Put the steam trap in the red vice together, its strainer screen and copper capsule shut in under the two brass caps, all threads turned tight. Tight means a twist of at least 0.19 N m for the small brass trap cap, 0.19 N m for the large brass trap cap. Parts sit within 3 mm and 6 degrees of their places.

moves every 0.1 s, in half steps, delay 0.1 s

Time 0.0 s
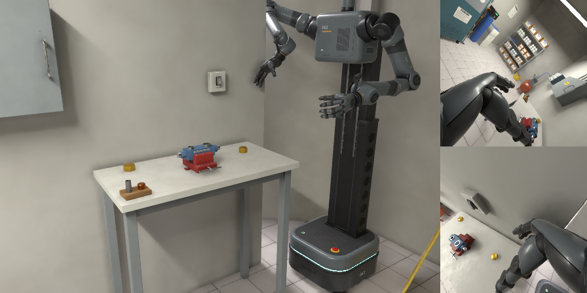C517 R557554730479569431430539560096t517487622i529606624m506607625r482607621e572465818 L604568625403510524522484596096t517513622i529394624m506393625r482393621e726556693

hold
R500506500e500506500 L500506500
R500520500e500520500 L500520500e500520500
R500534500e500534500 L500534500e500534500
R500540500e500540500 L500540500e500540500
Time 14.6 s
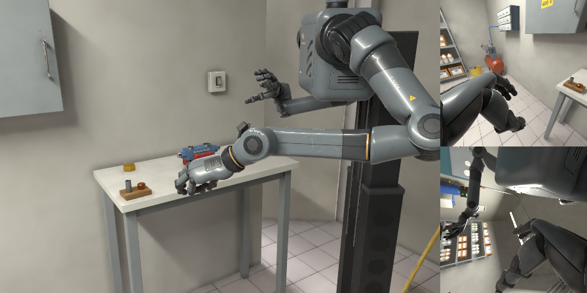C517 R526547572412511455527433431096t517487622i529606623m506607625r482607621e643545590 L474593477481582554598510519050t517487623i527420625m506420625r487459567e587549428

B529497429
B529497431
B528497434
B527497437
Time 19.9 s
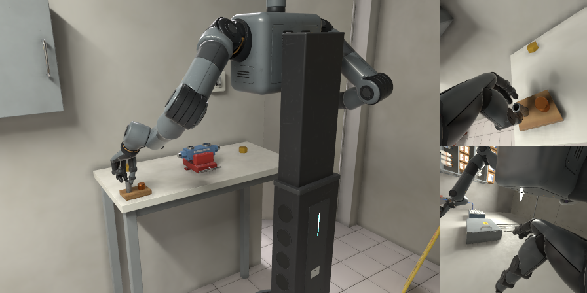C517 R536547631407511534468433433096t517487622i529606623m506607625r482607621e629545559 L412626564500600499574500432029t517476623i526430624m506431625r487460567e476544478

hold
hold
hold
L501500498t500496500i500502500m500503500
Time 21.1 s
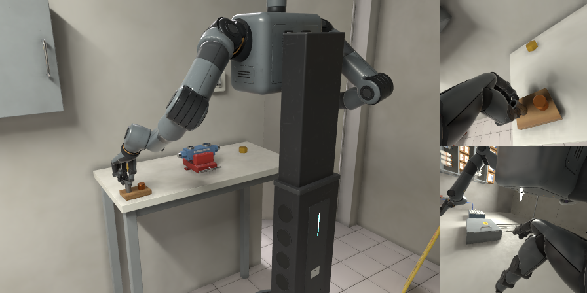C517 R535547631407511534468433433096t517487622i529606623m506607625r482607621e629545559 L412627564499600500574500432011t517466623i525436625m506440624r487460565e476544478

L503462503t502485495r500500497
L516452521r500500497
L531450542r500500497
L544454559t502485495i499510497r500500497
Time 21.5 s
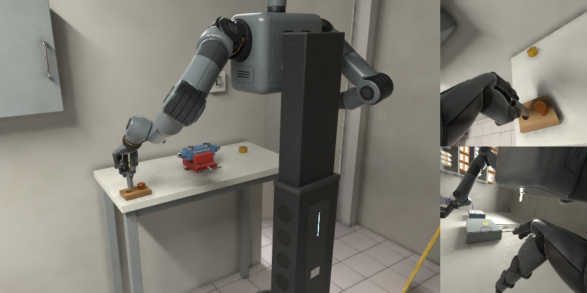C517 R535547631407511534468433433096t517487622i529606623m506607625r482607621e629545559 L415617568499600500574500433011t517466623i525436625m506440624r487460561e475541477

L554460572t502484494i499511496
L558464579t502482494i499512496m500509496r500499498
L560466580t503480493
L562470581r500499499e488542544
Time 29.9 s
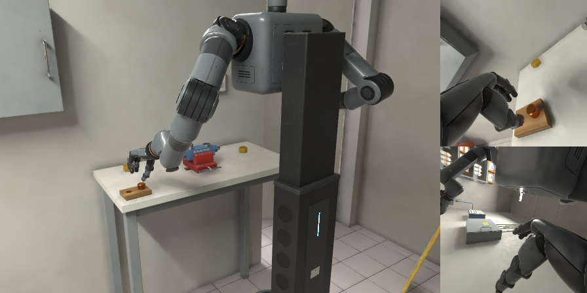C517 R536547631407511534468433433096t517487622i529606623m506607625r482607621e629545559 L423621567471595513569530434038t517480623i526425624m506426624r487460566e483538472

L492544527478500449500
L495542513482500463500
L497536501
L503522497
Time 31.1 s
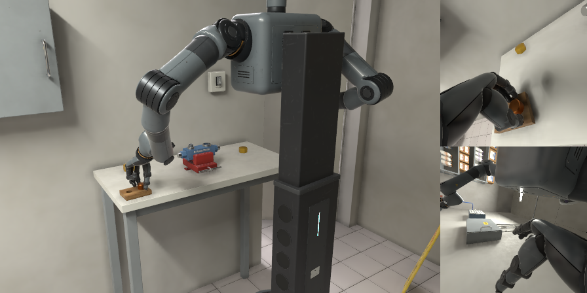C517 R536547631407511534468433433096t517487622i529606623m506607625r482607621e629545559 L422633570499600500574501433030t517477624i526430625m506430625r487460567e458534482

Lt501486497i500506499m500506498r500500498
Lt503474492i499512496m500511495r500500497
Lt504465486i498519494m500517493r500500497
L500492500t504469487r500500497
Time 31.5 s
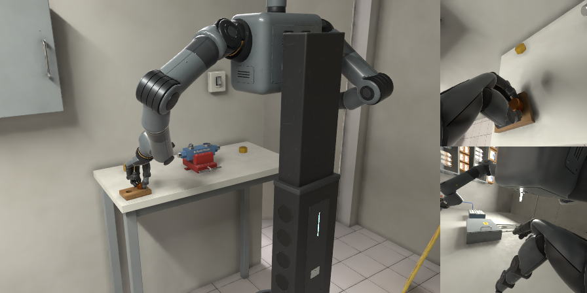C517 R535547631407511534468433433096t517487622i529606623m506607625r482607621e629545559 L422633570499600500574501433021t517471623i525432624m506434624r487460565e458534482

L500472500t504469487i498519494m500515494r500500497
L507456509r500500497
L525448531t504471488r500500497
L541446551t504473490i499517495m500514495r500500497e478488513
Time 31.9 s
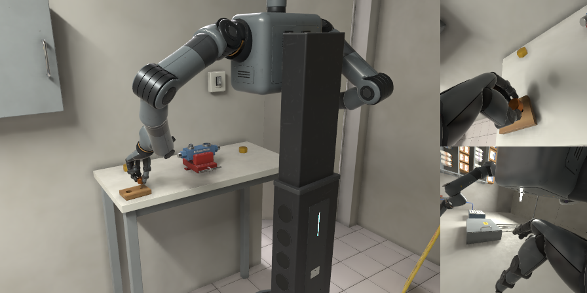C517 R535547631407511534468433433096t517487622i529606623m506607625r482607621e629545559 L425624573499600500574501433020t516470623i525432624m506434624r487460561e456529481

L555450570t504475490m500513495
L563456577t504476491i499515495m500512495r500499498
L564460580t503477492i499515496m500511496
L566462580t503478492i499514496e493558547
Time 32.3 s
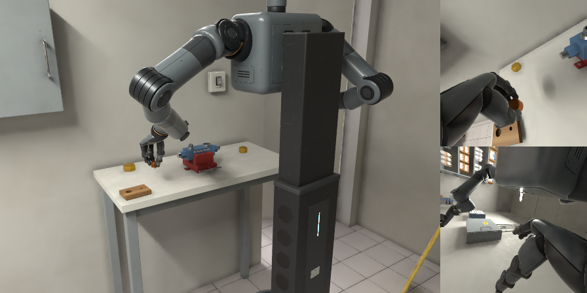C517 R535547631407511534468433433096t517487622i529606623m506607625r482607621e629545559 L438614589499600500574501433021t517471623i525432624m506434624r487459558e453535487

L567464583m500510496r500499499e496564556
L567468583t503479493e503570565
L567472583r500499499e506572575
L567472585e511568585
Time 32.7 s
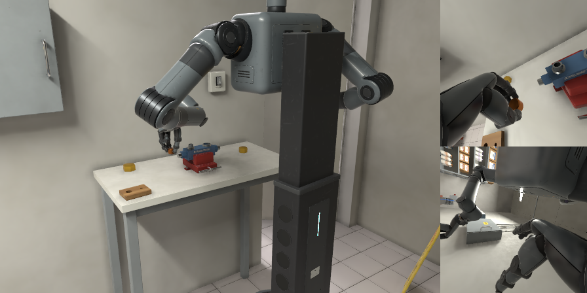C517 R535547631407511534468433433096t517487622i529606623m506607625r482607621e629545559 L452607607499600500574501433021t517471623i525432625m506434624r487458557e454551502

L567474585e515562591
L569480583e519556597
L569484583e524548601
L567488583e527538600
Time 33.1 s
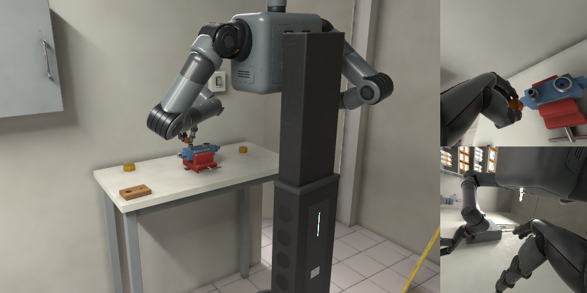C517 R535547631407511534468433433096t517487622i529606623m506607625r482607621e629545559 L468602626499600500574501433021t517471623i525432625m506434624r486457557e458563524

L564496580e529528594
L555508565
L539520544
L521524525
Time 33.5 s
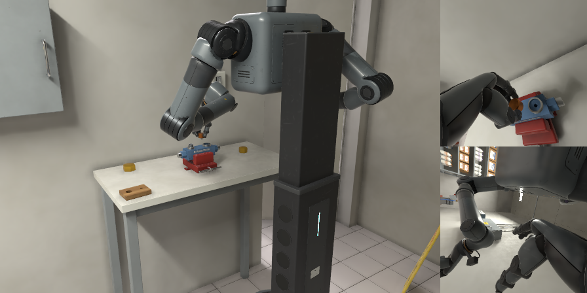C517 R536547631407511534468433433096t517487622i529606623m506607625r482607621e629545559 L479604641498600500574501433021t517471623i525432625m506434624r486457557e464568540

L507514509
hold
hold
hold
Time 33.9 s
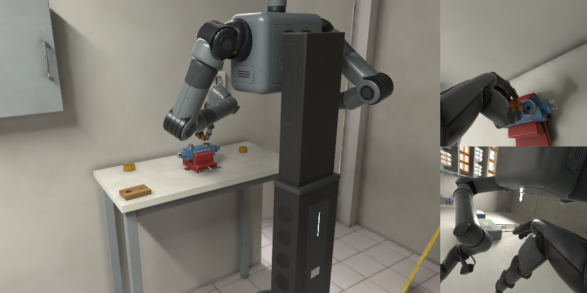C517 R535547631407511534468433433096t517487622i529606623m506607625r482607621e629545559 L480606642499600500574501433021t517471623i525432625m506434624r486457557e465568541

L504508506500500489500
L509516510500500478500
L509518510500500478500
L506516507501500481500
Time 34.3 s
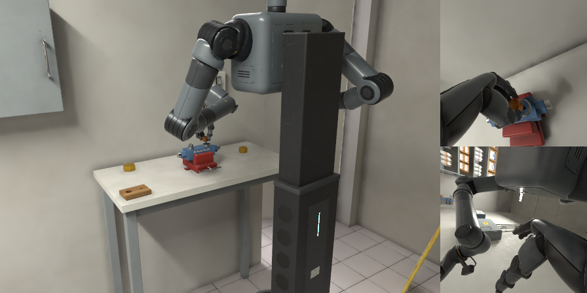C517 R536547631407511534468433433096t517487622i529606623m506607625r482607621e629545559 L482609644511599500573492433021t517471623i525432625m506434624r486457557e466569541

L501512503
L497510501
L496506500
L497506501500500504500
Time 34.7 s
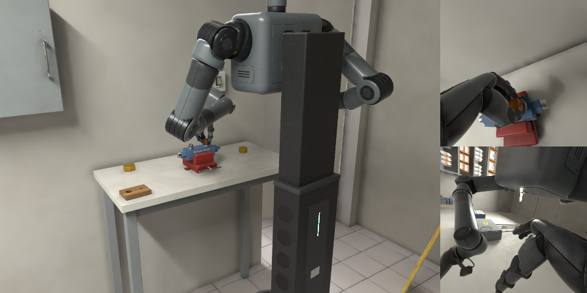C517 R535547631407511534468433433096t517487622i529606623m506607625r482607621e629545559 L482611644515599500573489433021t517471623i525432625m506434624r486457557e466569540

L499504502503500510500
L502504501504500512500
L501504498504500512500
L500504500502500511500
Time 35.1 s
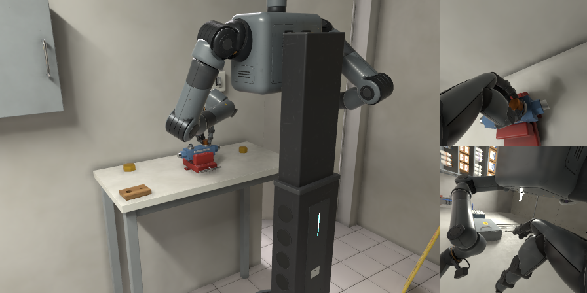C517 R536547631407511534468433433096t517487622i529606623m506607625r482607621e629545559 L482612644508600502574495432021t517471623i525432624m506434624r486457557e467569541

L500504500500500511500
L498504499502500507500
L498504499
Lt503477492m500509497
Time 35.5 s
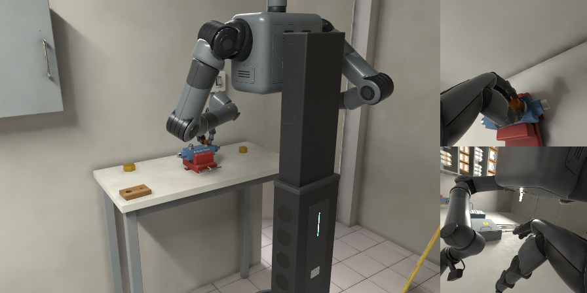C517 R536547631407511534468433433096t517487622i529606623m506607625r482607621e629545559 L482613644502600503574501432021t517472623i525433624m506435623r486457557e467569541

hold
hold
Lt501488497i499507499m500504499
Lt499500500i500501500m500501500
L498502499498502499500t500501500i500499500m500499500
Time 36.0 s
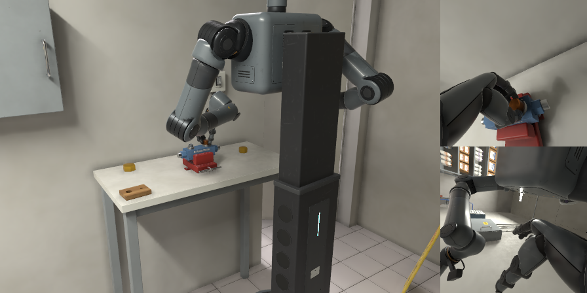C517 R536547631407511534468433433096t517487622i529606623m506607625r482607621e629545559 L482612644502600503574501432023t517473623i525432625m506435624r486457557e467569541

L498500499t500501500i500498500m500498500
L498482499500500500500t500501500i500497500m500497500e490496503
L494462498502498501500t500501500i500497500m500496500
L476448495505498504500t500509500i501492500m500491501r500501504
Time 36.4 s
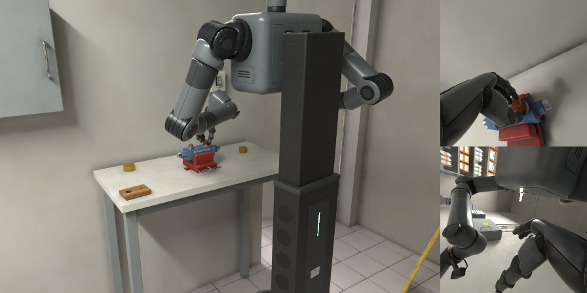C517 R535547631407511534468433433096t517487622i529606623m506607625r482607621e629545559 L482610644501600503573501432027t517475624i526430625m506433624r486457557e466569541

L455444490506498507500t500514500i501487500m500486501r500502506
L429462484509496510500t500514500i501488500m500486501r500502507
L410486479513496511500r500501505e461478449
L400504476516496514500r500500504e460474440
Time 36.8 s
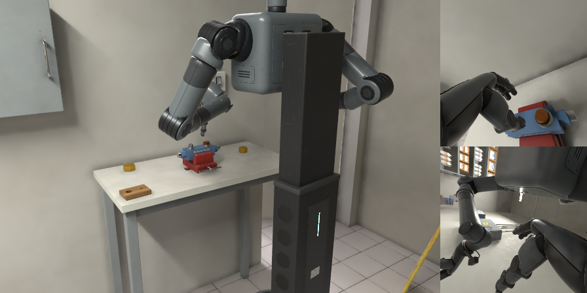C517 R536547631406511534468433433096t517487622i529606623m506607625r482607621e629545559 L467600641494599511575511434056t517489624i527416625m506417625r487460564e459565534

L398514477518494515500e469474441
L401522478517494517500t500501500e478476445
L404526477517496517500r500500501e484476451
L404530477519494518500e489480455
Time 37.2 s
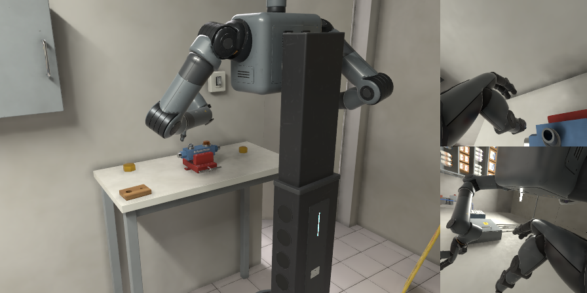C517 R535547631407511534468433433096t517487622i529606623m506607625r482607621e629545559 L447604637483596521575527439059t517491624i527415625m506416625r487460566e454561524

L404534477518494520500e494484466
L404534477516494519500
L406536478517496517500
L406538478517496517500
